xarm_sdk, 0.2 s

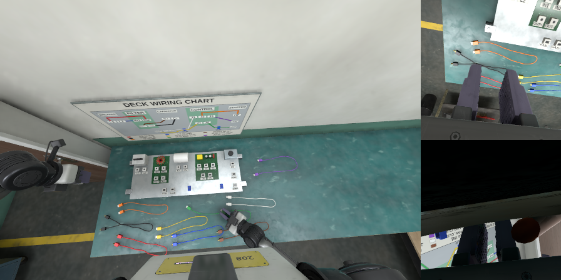R 122 -71 24, 53 66 -54, -78 63 0, 13. L 300 450 337, 0 0 -100, 0 -100 0, 24. Base. Head -4 69. Camera 216 -4 851, 36 -2 -93, -6 -100 0
right.set_servo_cartesian([121.8, -70.9, 23.9, -179.8, 57.6, -128.6])
right.set_gripper_position(116)
left.set_servo_cartesian([300.5, 449.7, 337.1, 180.0, -0.2, 0.1])
left.set_gripper_position(217)
base.move(0.0, 0.0, 0.0)
head.move(-3.6, 68.8)

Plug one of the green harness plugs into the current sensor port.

right.set_servo_cartesian([126.4, -66.8, 50.5, -180.4, 53.7, -129.1])
right.set_gripper_position(3)
left.set_servo_cartesian([300.3, 449.9, 337.4, 180.0, -0.2, 0.1])
base.move(0.0, 0.2, 0.0)
